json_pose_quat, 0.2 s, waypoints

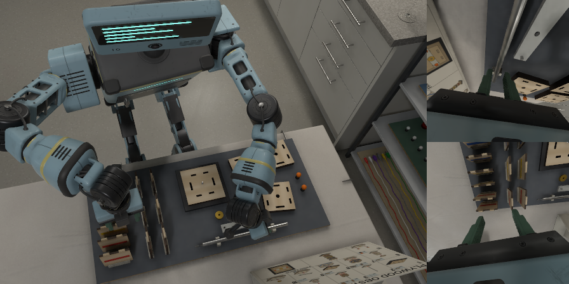R 577 -228 257, 1 -1 -100, 0 100 -1, 60. L 673 188 60, 7 50 -86, -99 13 0, 24. Base. Camera 984 -207 1250, -47 25 -84, 38 92 7
{"right": {"position": [0.577, -0.228, 0.257], "rotation": [0.004, 0.002, 1.000, -0.003], "gripper": 0.060}, "left": {"position": [0.673, 0.188, 0.060], "rotation": [0.197, -0.637, 0.725, 0.172], "gripper": 0.024}, "base": [0.000, 0.000, 0.000]}

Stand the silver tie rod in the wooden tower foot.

{"left": {"position": [0.673, 0.188, 0.045], "rotation": [0.198, -0.637, 0.725, 0.172]}}
